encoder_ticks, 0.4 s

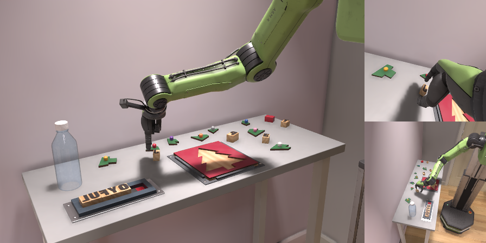R joints -6 41 89 -92 109, 346 -537 78, 5 -9 -99, -29 -96 8, 30, tips 15 16 124, 15 78 125, 7 44 74, -10 40 66. Torso joints 887. Base. Camera 607 444 491, -33 -88 -33, -93 36 -3
1984,2511,3057,1000,3284,30,15,16,124,15,78,125,7,44,74,-10,40,66,887,0,0,2048

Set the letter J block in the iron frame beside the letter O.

1989,2509,3055,998,3281,30,15,16,124,15,78,125,7,44,74,-10,40,65,887,1,0,1991
